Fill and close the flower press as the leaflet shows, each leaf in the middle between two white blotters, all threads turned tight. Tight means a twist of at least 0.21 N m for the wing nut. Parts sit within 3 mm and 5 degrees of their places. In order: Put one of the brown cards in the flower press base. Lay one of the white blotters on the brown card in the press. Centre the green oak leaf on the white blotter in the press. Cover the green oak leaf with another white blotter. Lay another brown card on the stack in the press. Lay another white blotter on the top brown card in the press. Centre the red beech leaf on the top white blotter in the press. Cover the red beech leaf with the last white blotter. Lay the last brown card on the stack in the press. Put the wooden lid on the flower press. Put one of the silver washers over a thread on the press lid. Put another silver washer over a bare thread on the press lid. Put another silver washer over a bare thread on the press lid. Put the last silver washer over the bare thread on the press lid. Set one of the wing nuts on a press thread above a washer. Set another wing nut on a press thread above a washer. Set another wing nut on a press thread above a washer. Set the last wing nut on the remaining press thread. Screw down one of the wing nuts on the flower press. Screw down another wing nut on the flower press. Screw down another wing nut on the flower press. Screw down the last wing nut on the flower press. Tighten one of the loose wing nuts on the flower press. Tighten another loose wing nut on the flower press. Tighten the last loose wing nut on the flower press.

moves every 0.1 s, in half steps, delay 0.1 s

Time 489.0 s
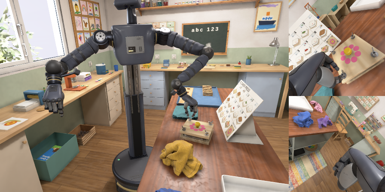C521 R402587435500600500523500403000t521544580i517548625m506543574r490540566l478539560e366554531 L570636518500600499410500543007t515469625i515438625m507456574r490460566l479461559e605546565

L502534500500542500500e505494507
L500514496500590500500e532462527
L500502498500612500500e542446542
L500500500500616500500
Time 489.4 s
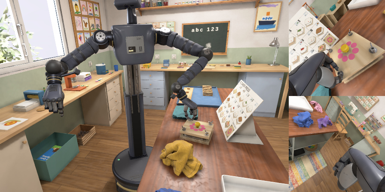C521 R402587435500600500523500403000t521544580i517548625m506543574r490540566l478539560e366553531 L570642518500600500421500561008t515470625i515438625m507456574r490460566l479461559e605546566

L500502500500616502500
L500502500498618502500
L502502500498618502500t498498499
L502502500500618502500
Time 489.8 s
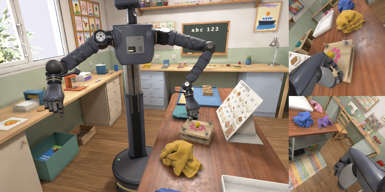C521 R402587435500600500523500403000t521544580i517548625m506543574r490540566l478539560e366553531 L569642517500600500494500600008t516470625i515437625m507456574r490460566l479461559e613536575

L500500500500618502500i500501500
L500500500500618502500
L502502500500616500500t497498500e488498461
L502502500500616500500
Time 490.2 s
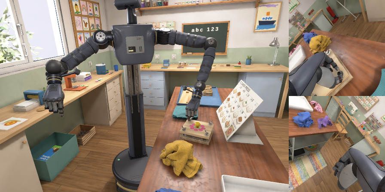C521 R402587435499600500523500403000t521544580i517548625m506543574r490540566l478539560e366553531 L569642518500600500571500570008t516469624i515437626m507456574r490460566l479461559e613531572

L502502500500618500500i500501500
L502500498500618500500i500502500e464518432
L500502498502616500500t498499499
L500502498502608500500
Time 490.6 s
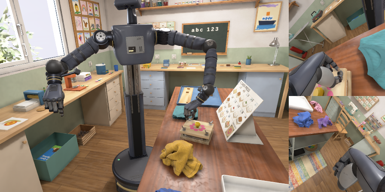C521 R402586435499600500523500403000t521544580i517548625m506543574r490540566l478539560e366554531 L569642518500600499600500493007t515468625i515437626m507456574r490460566l479461559e608534561

L502500498502570500500t498500499
L500500498500520500500t498501499i500500499
L500498498500460500500t498502500i500499499
L500494500500412500500
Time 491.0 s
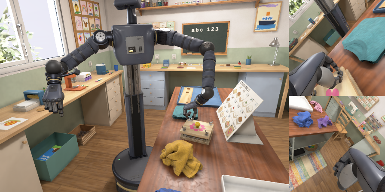C521 R402587435499600500523500403000t521544580i517548625m506543574r490540566l478539560e366554531 L569642518500600500584500446007t515469624i515438626m507456574r490460566l479461559e601536551

L502488500500390500500t499501500i500498500
L502482500500384500500t501501500
L500480498498384502500
L500482500498384502500t502498501i500501501
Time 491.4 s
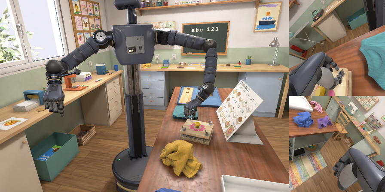C521 R402586435499600500523500403000t521544580i517548625m506543574r490540566l478539560e366554531 L569639518501600501599499516009t513471624i515437625m507456575r490460566l479461559e611532566

L500488498498384502500t501495499i500503499m500501499
L498494498498384502500t501498500i500501500m499501500e504468498
L500500498498384500500e501504508
L504506500502386498500e501544532
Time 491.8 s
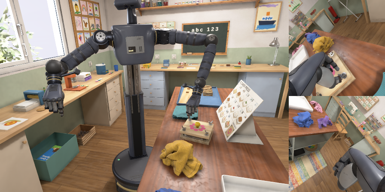C521 R402586435500600500523500403000t521544580i517548625m506543574r490540566l478539560e366554531 L569635517499600499553501585005t515467624i516439625m506457574r490460566l479461559e614525573

L505508507502386498500e495564530
L505504507502384500500e484562498
L502502502500384500500
L500504498500386498500e465556448
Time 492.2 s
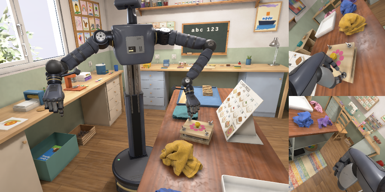C521 R402586435499600500523500403000t521544580i517548625m506543574r490540566l478539560e366554531 L570636518499600500471500596006t515468624i516438625m506457575r490460566l479461559e613536577

L498504500500386498500
L498506500500392498500e457552448
L498526502502432498500
L498542500502474500500
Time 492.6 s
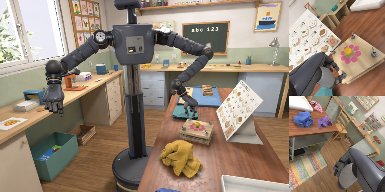C521 R402587435499600500523500403000t521544580i517548625m506543574r490540566l478539560e366554531 L570637518500600499407500537006t515468624i516438625m506457575r490460566l479461559e604549565

L500534500
hold
hold
L500502500
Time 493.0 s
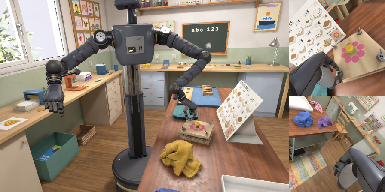C521 R402587435499600500523500403000t521544580i517548625m506543574r490540566l478539560e366554531 L570642518500600500405500532006t515468624i516438625m506457575r490460566l479461559e602552564

hold
hold
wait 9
L502502498500548500500
L502502498500594500500e539452534
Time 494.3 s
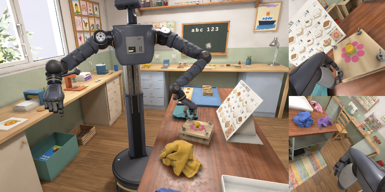C521 R402587435499600500523500403000t521544580i517548625m506543574r490540566l478539560e366554531 L569642518500600500407500536006t515468624i516438625m506457575r490460566l479461559e602552564

L502500500500614500500
L500502502498616500500t499500500e542440546
L500502502498618502500
L500502500500618502500t498499500
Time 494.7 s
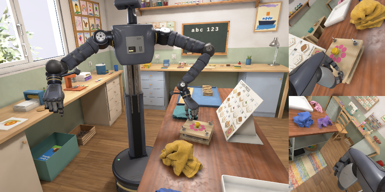C521 R402586435499600500523500403000t521544580i517548625m506543574r490540566l478539560e366553531 L569642518500600500463500593007t517469624i515437625m506457575r490460566l479461559e610542572

L500502500500616500500i500501500
L500502502500616500500t497499500
L502502500500618502500
L502502500500618502500
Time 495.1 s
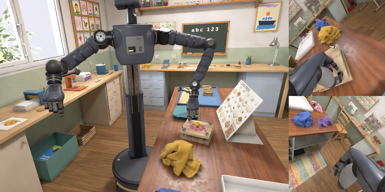C521 R402587435500600500523500403000t521544580i517548625m506543574r490540566l478539560e366553531 L569642518501600500545500589007t516469625i515437626m506457575r490460566l479461559e614533576

L502502500500616502500i500502500e487488452
L502502500500616500500e481508452
L504502500502616500500e473520447
L504502500502616500500t497499499
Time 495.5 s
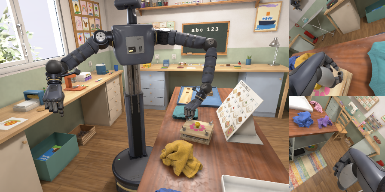C521 R402587435499600500523500403000t521544580i517548625m506543574r490540566l478539560e366554531 L569642518500600499597500524007t515469625i515437626m506457574r490460566l479461559e611531567

L502502498502616500500
L502502498500610500500i500502499e456516433
L502502498500570498500t498499500
L500502498502518498500t498501500i499499499
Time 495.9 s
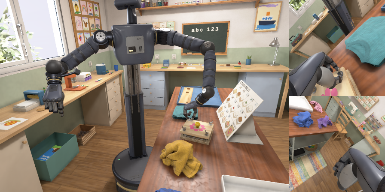C521 R402587435499600500523500403000t521544580i517548625m506543574r490540566l478539560e366553531 L569642518499600499586500448007t515469624i515438626m506457574r490460566l479461559e603536553

L500498498500458500500
L500494498500412500500
L502488500500390500500t499501500i500498500
L502482500500384500500t502501500
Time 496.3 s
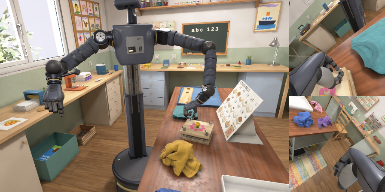C521 R402587435500600500523500403000t521544580i517548625m506543574r490540566l478539560e366554531 L569640518500600500599500484008t513470624i515438625m506457575r490460566l479461559e606535558

L502480500498384500500
L500480498498384502500t502498500i500501501
L498488498498384502500t501495499i500502500m500500499
L498496496498384502500t500498500i500501500e501462486
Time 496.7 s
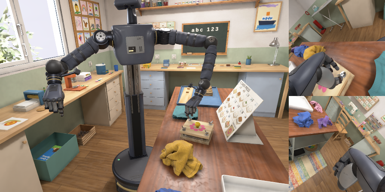C521 R402587435500600500523500403000t521544580i517548625m506543574r490540566l478539560e366554531 L569636518500600500577500564008t515470624i516437625m506457575r490460566l479461559e614528573

L500500496498384502500e499494494
L504506500500384500500e500536520
L506506505502384498500m500500501e495562526
L505506509502386498500
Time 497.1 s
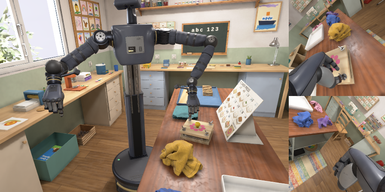C521 R402587435500600500523500403000t521544580i517548625m506543574r490540566l478539560e366553531 L569636517499600499502501600006t515468624i516438625m506457574r490460566l479461559e614527574

L504504504502386498500
L500504500500384498500
L498504498500384498500e459554444
L498506500500392498500
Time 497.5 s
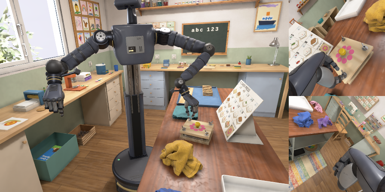C521 R402587435499600500523500403000t521544580i517548625m506543574r490540566l478539560e366553531 L570636518499600500426500567006t515468624i516438625m506457575r490460566l479461559e610541570

L498524500502432498500
L500542502502482500500
L502534500500544500500e507492507
L500514498500590500500e532460525
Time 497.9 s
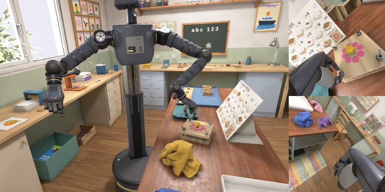C521 R402587435500600500523500403000t521544580i517548625m506543574r490540566l478539560e366554531 L570641518500600500407500538006t515468624i516438625m506457575r490460566l479461559e603550563

L500502498500612500500e542444540
L500502500500616502500
L500502500500618502500
L500502500500618502500
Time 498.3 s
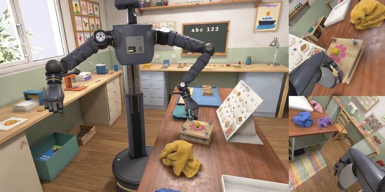C521 R402587435500600500523500403000t521544580i517548625m506543574r490540566l478539560e366553531 L569642518500600501463500593007t516469624i516437625m506457575r490460566l479461559e610540570

L500502500498618502500t498499500
L500500500498616502500i499501500
L502500500500616500500
L502502500500618500500
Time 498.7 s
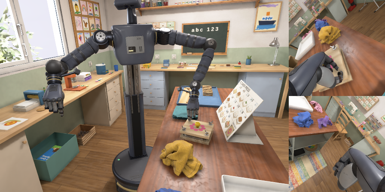C521 R402587435499600500523500403000t521544580i517548625m506543574r490540566l478539560e366553531 L569642518500600500545500589007t516469625i515437626m506457575r490460566l479461559e614532576

L502502500500618502500e488502463
L502502500500618502500t497499499
L502502500502616500500i500502500
L502502498502616500500e463516430
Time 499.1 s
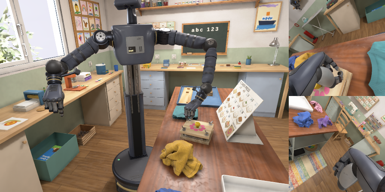C521 R402587435499600500523500403000t521544580i517548625m506543574r490540566l478539560e366554531 L569642518500600499597500524007t515469624i515437626m506457575r490460566l479461559e611532568

L502502498500618500500
L500502500500610500500
L500500498502570500500i500502499
L500500498502520500500t498501500i499500499
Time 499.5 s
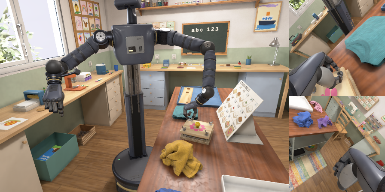C521 R402587435499600500523500403000t521544580i517548625m506543574r490540566l478539560e366553531 L569642518500600500586500448007t515469624i515438626m506457575r490460566l479461559e603535553

L500498498500458500500i499498499
L500494500500410500500t498502500
L502488500500390500500i500498500
L502484500500386500500t501501501
